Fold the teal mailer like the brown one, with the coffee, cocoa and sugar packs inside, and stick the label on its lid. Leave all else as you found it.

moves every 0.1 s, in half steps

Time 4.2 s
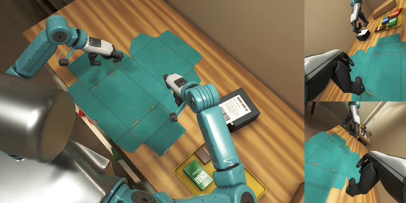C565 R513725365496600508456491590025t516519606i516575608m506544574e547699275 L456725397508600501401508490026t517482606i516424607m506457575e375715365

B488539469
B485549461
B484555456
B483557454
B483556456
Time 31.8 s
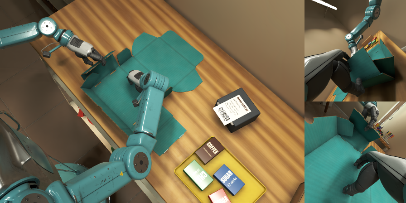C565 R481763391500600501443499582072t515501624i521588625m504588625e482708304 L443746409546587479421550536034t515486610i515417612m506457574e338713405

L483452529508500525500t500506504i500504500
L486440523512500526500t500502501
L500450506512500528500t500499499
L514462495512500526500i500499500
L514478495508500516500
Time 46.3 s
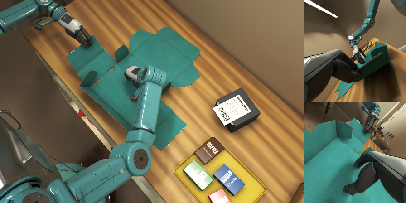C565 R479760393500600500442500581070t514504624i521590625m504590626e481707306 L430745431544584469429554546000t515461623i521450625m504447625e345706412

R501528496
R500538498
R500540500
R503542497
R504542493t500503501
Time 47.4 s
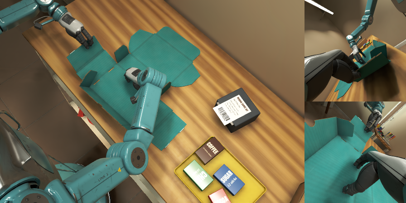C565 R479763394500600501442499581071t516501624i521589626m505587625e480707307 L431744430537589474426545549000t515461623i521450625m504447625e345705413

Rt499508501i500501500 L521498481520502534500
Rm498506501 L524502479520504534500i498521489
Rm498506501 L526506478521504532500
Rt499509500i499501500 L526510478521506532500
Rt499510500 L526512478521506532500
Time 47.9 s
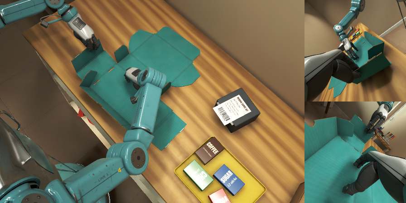C565 R479763394500600501442499581073t516502624i522589626m504591625e480707307 L436743426510599493419512557000t515461623i521450625m504447624e350698417

L527516476521504532500
L527520476521502532500
Rt498511501m499502502 L524524477521502532500
Rm499501502 L524528479521500532500
Rm500501502 L524530479521500532500
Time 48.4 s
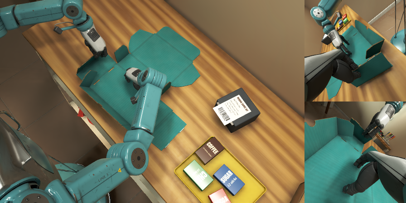C565 R479763394500600501442499581073t516502624i521590626m504591625e480707307 L441747421482598513422478558000t515461623i521450625m504447624e364694417

Rt498512501m500500502 L524534479521500532500
L524538477521500532500
Rt498513500 L524538479519500532500
L516526485514500520500t505473487i497523488m501509496
Rt497514500m499499502
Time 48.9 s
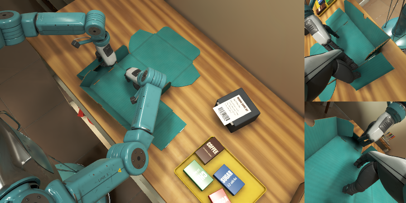C565 R479763394500600501442499581073t516502624i521590626m504591625e480708307 L445754417459586531431449551000t515461623i521450625m504447624e380694412

Rt497515500i500499500 L505506497
hold
Rt497516500 L503504497496500499500t504477491i498518491m500507497
Rm500498502 L498490501488500491500t501491497i499507497m500503499
L489474510481500479500t500501500i501500500m500499500e451494523
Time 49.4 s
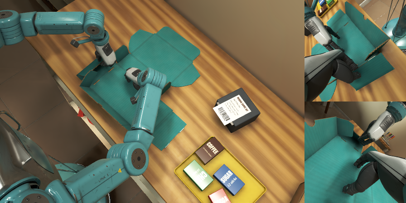C565 R479763394500600502442499581073t516502624i521589626m504591625e480708307 L445752418463589528429454553000t514462624i521449625m505447625e379694412

Rt497517500m499497502 L484466517478500472500i501499500e436494527
L484466517476500471500t501501500i500498500m500498500
Rm499496502 L485470517476500471500t501501500i500498500m500498500
Rt497518500 L485472517478500474500t501505500i500494500m500494500
L487470517480500474500t501512500i500484501m500489500
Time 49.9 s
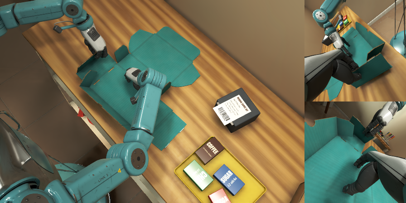C565 R479763394500600502442499581073t516502624i521589626m504591625e480707307 L441743420487599509421484559008t515467624i522445626m505442625e363693418

Rt497519500m500495502 L490464516481498477500t501517500i500481500m499484500
L495456511487498484500t500518500i500481499m499483500
Rm500494501 L498450510492498490500t500517500i500483499m499482500
Rt497518499 L487458517492494492500t500517501i499483500m500482500
Rt497516499 L471474532492490490500i499487500m500487500
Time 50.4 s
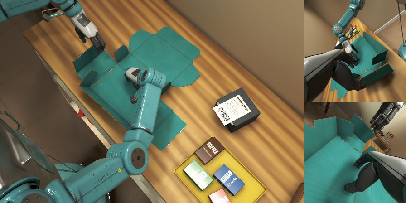C565 R479763394500600501442499581066t515508624i521589626m504590626e480707307 L438731423500600499418501557063t515493625i521415626m504415625e354692419

Rm500494501 L458492545491486485500t500505500
Rt498511500 L450504553490482483500
Rt498509500 L444510558488480483500
Rt499506501 L445510556489480485500e434498492
Rt500503501 L466508537494486490500e458494496
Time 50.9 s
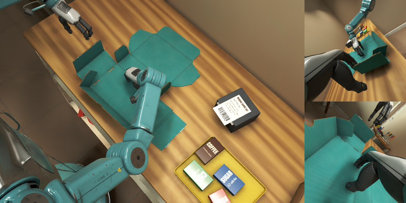C565 R479763394500600501442499581061t513513624i521589626m504589626e480707307 L425731435515599492411517543069t515495624i521410625m504411625e337692418

Rt500501501 L490504516
Rt501500500m499495500
Rt501498500m499496500 L503504503
Rt501497500
Rt502496501
Rt502495501 L506504501
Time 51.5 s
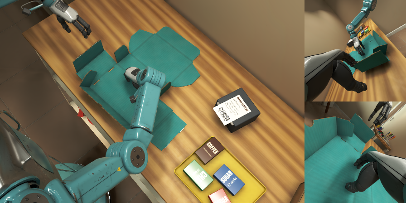C565 R479763394501600501442499581061t513512624i521589626m504588625e479707308 L423731437517598491411519541069t515495624i521410625m504411625e335692418

Rt502493501m500498501 L506504501498500500500
Rt503492501i501501500
Rt503490501 L504504501
Rt503489500
Rt504488500m499500501
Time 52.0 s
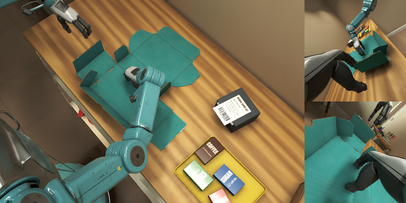C565 R478762395501600501441500581062t514511625i522589626m504587625e479707308 L424732437517598491411520541069t515495624i521410625m504411625e335692418

Rt504487499m499501500 L503518503
Rt504486499m499502500 L503554503499500498500
Rt505485499 L503582503497500495500
Rt505484499i499500500m499503501 L502592500496500493500
Rt505483499 L505584497498500493500
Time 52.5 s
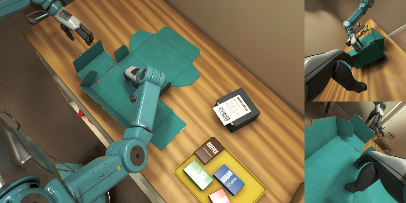C565 R478763395501600501441500581063t514510624i522589626m504587625e479707308 L424746437521597489412523541069t515495624i521410625m504411625e337699415

Rt506482499m499504501 L512570493499500496500
Rt506482499 L520546486497500495500
Rt505485498i500499500m500505501 L528520478496500493500
Rt504489498 L533498473495500488500
Rt502495499m500505501 L536488470494500484500
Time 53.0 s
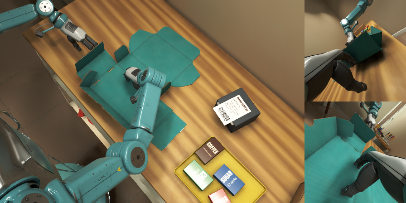C565 R479763394500600502441498581079t517495624i521591625m504588625e479707308 L429755432528595486414531540068t515495624i520412625m504411625e340705412

Rt502498500 L539490466493500486500i501498500e503510495
Rt501500500i499497500 L545502462494500492500
Rt501502500 L548516454497502497500i501492500
Rt500503500i499496500m500505502 L551528451500502502500i501489501
Rt500505500 L546538458i501489501
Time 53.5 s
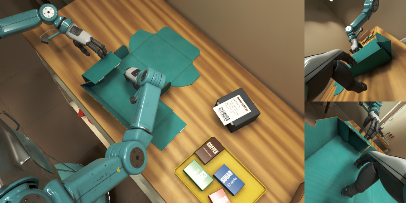C565 R479763394500600502442499581078t517497624i521591625m503590624e479707308 L440750422539590481418543538072t515495624i521410625m505407624e342708410

Rt500505500i500495500m501504502 L526540478
Rt500506500 Li500502500m498511501
Rt499506501 Li500506500m498516501
Rt499506501m500500502 Li499508501m497518501
Rt498507501i501499501 Li499509501m497521501
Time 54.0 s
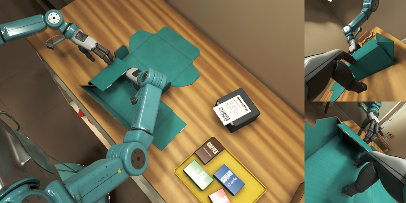C565 R479763394500600502442499581075t517499624i520587625m504592625e480707307 L443752418539590481419543539080t515495624i522403624m506399624e344710409

R503504505500500500500t498508501i501500501m500499502 Li499510501m497523501
Rt497510501 Li499512501m498522500
Rt498506500i500501500m500498501 Li499512501m499523500
Rt499502500i500502500 Li499512501m498524499
R501508502m500498500 Li499513501m499524499
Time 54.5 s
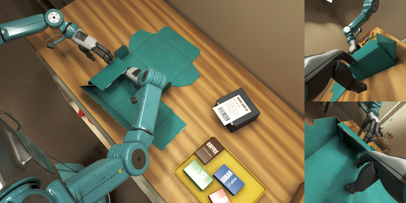C565 R479762394500600502442498581068t515506625i521588626m504591627e480708307 L444751418539590480419544539074t515495624i521407625m504405625e344710409

R501502502t500499500 Lm499524498
Li500512501
Rt500499500m500498500 Lm499523498
Rt500498500m500499499 Li500511500m499523497
Rt501495500i500503500m500503499 L486536513i500511500m499523497
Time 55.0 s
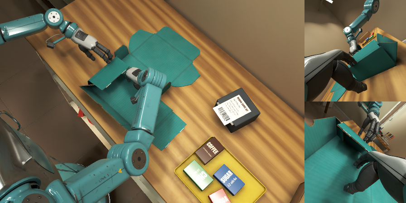C565 R479762394500600502442499581068t515505625i521589626m504589626e480708307 L444750419540590480419545539071t515495624i521410625m504409626e344709409

R501504504t501492500i500507500m500508499 L458532537507496520500m499523497
R501506504 L431522561510496527500
R500524498498500501500t500496500 L434498560513498532500m499512498
R500538492496500501500 L457462539513500532500i498515501m500487502
R501538486 L491418512512500526500i499500500m501482502
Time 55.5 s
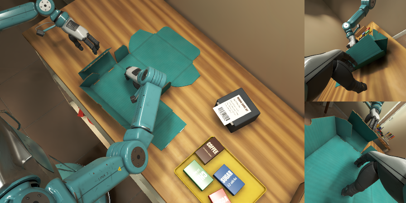C565 R479763395500600502442499582083t516496624i521596626m504595625e479707308 L431747430525596487413528540057t515495624i521420625m503426624e339702414

R502534484 L515406491509500521500i500492500m501485501
R501526486m500502501 L537416474507500514500i501491500e525458525
R501518486i500500499 L552434464503502511500
R501504488 L570464449502504507500
R501486488t501498499m501500501 L583490440503504505500i500499500
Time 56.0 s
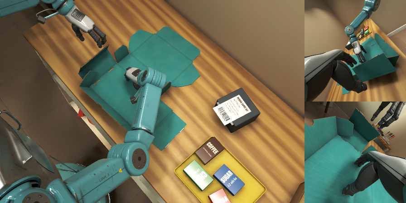C565 R479763393500600501442500582084t515498625i521596625m503599625e480708306 L441728422513599492411515543069t515495624i521412626m504411625e347693419

R503460480501504502500 L589506433501504504500
R506436468505508503500m501499501 L589508433501506502500
R509428449509510506500i500500501m500499500 L586512437501506502500
R511424433512514509500 L580520444503506503500
R510432420514516510500 L560536459503504505500
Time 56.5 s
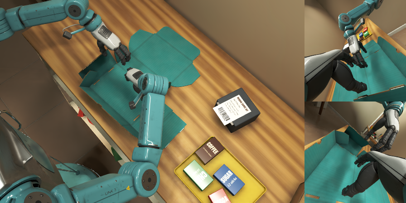C565 R481747383497600507449492586084t515497624i521597626m504597626e488711291 L464731405509599494413511547069t515495624i521411626m504411625e370695415

R508442411516518510500i500499500 L539550475503504505500e544508480
R506450402517520513500 L526560488503504503500e531512483
R505458404518518511500 L518566494503504503500
R503476439511510507500 L516568496503506505500
L516566496503506505500
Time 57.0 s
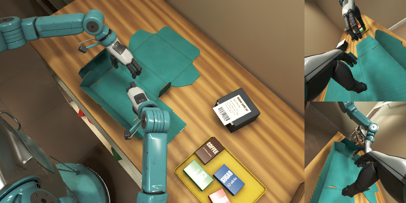C565 R482735362492597522463477590084t515497624i521596626m504597626e492714262 L470744402504600496414506551069t515495624i521411626m504411625e379699410

R500502500 L516568496503504505500
L513566497503504503500
R500502500500500500500 L509558496
L505554497
L502550500
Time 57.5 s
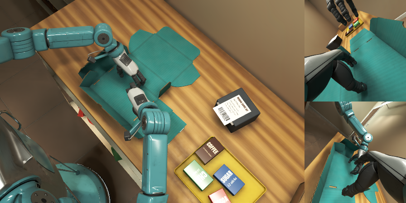C565 R482734361491597522464476590084t515497624i521596626m504597626e492714262 L474762401501600498416502554069t515495624i521411626m504411625e386703403

L502544500500500502500
R502502500 L496546501
hold
Lt498494501
Lt498493501m500498501
R503502503 Lt497492501i500499500
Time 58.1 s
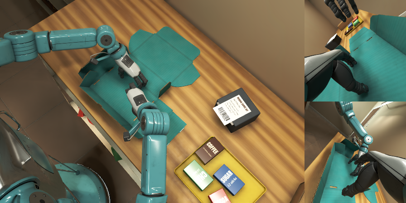C565 R481734361491597522463476590084t515497624i521596626m504597626e492714262 L475763400501600498416501554073t517500624i521412625m504412624e389703401

Lt497491501
R505504505 Lt497490501i499498500m500497502
R509504506 Lt496489501
Lt496489501m500497502
R505502505 L489546503498500500500t496488501m500496502
Lt496487501i500499500
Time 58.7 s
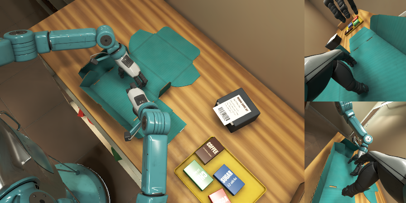C565 R482734361491597522463476590084t515497624i521596626m504597626e492714262 L475763400501600499416501554074t517500624i521410625m504412625e389703401

R503504505 Lt497492501m500498501
Lt498491501i500503500m500501501
Rt500499501i499502500m500492499 Lt499488500i500507500m500502500
Rt500496500i497505499m500469489 Lt499486500i500507500m500502500
Rt500493500i495508499m501456471
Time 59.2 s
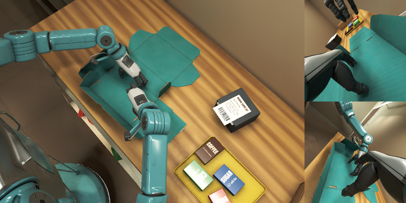C565 R482734361491597522463476590080t515495624i520598625m504584623e492714262 L475763400501600499416501554074t517501624i521411625m505413624e389703401

Rt500493499i495507499m502459459 Lt499485501i500507501
Rt500495499i497504499m502478462
hold
hold
Rm500500497
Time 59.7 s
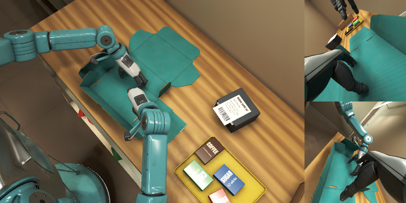C565 R482734361491597522463476590071t515488623i515605624m506544576e492714262 L475763400501600499416501554073t517500624i521411626m505413624e389703401

R501504502t500503501i500497501
R495506495501498502500t500509501i500491501 Lt499487501i500506500
R489508487505498503500t500511501i500488501 Lt499488501
R485510486505496503500t500512500i500488498 Lm500500501
R483510485505496503500t500510497i500489491 Lt498489501i500505500
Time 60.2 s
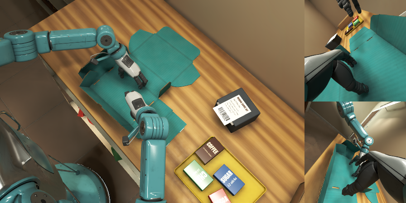C565 R479735358489596525462473589053t515499624i515592625m506544575e490715258 L475763400501600499416501554073t517501624i521411625m505413624e389703401

R485510486505496503500t500510491i500491490 Lt498490501i500504500
R485510484505496503500t500506493 Lt498491501i500503500
R485510486505496503500t500502495i500498494 Lt498492501m500499501
R485512486505496503500t500503494i500499498 Lt498493501i500502500
R485512484503496503500t500506498i500496500m500500499 Lm500498501
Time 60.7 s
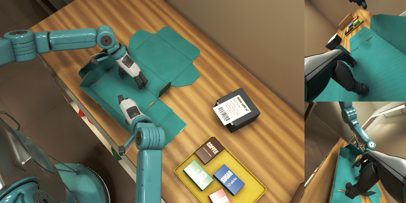C565 R474737354486594530460467586037t515510616i516582613m506544575e488716251 L475763400501600499415501553073t517501624i521411625m505414624e389703401

R483512484503496503500t500502496i500500499
R485512484505496503500t500503500i500497499 Lt498494501
R490516481509496504500t501507500i501493498m500500497 Li500501501
R497526470516496508500t500499498i500501499m500500501
R506538467522498512500m500500501 Li500501500
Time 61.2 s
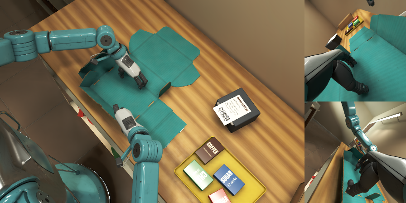C565 R470740349482592535458460582028t516517614i516576612m506544572e484717242 L475763400501600499415501553073t517501624i521411625m505414624e389703401

R514556477521500514500i499505500 Lt498490501i500504500m499499501
R520568495520500511500 Lt499486501i500506500m500501501
R527560517515498508500
R534540537509494504500 Lt499487500i500505500
R537506557503488503500 Lt499488500m500500501
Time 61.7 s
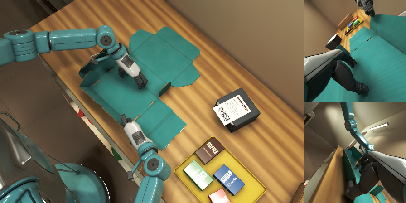C565 R474753347473582550462443573034t515513611i515581612m506544574e476724242 L475763400501600499416501554073t517501624i521412625m505414625e389703401

R532482570502484500500 Lt498489501
R514476578500480500500 Lt498491501i500502501m499499501
R490484580497476497500 Lt498492501
R470498573490478491500t499501500 Lt498493501i501500500
R454510559483484485500
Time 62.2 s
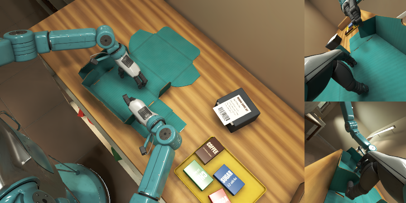C565 R477750364465582545449443565035t516512611i515581612m506544574e482723266 L475763400501600499416502554072t517500624i521413626m504413625e389703401

R448522543476490482500
R448526528474494479500e510486533 Lt498494500i500499500
R449528514478498480500t500501500
R458526504485500486500 Lm500498501
R477516502491500494500 Lt498495501
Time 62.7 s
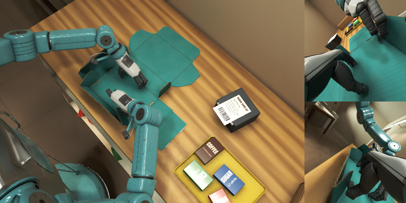C565 R462756371479595525437467570034t514512611i515581612m506544574e484721275 L475763400501600499416501554072t517500624i521412625m504413625e389703401

R495508503
hold
Rt501500500 Li500499500
hold
hold
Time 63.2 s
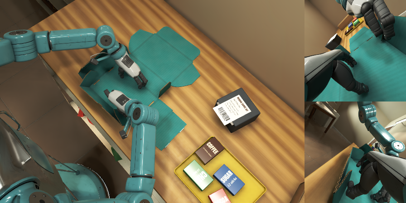C565 R461757371479595523436469570034t515513611i515581612m506544574e484721275 L475763400501600499416501554072t517500624i521413625m505413625e389703401

R501504502
R501506502
Lt498495500
hold
hold
R504500507498500500500t501499500
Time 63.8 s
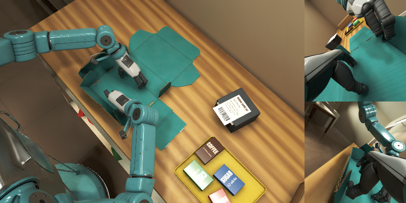C565 R461757371479595523436469570034t515513611i515581612m506544574e484721275 L475763400501600499416501554073t517500624i521412625m505413624e389703401

R519486532495502497500
R534470554490506491500
R540446545490510491500
R542432521491516494500
R559442496493520494500t499500500
